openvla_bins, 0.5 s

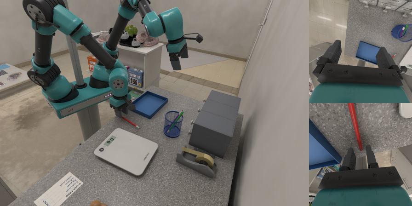R -168 51 868, -5 82 58, -63 42 -65, 30. L 125 -200 810, 29 72 63, -43 68 -59, 94. Camera 1480, 6 -82 -58

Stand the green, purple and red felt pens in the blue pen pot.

127 137 132 126 128 128 81 128 128 128 128 128 128 254
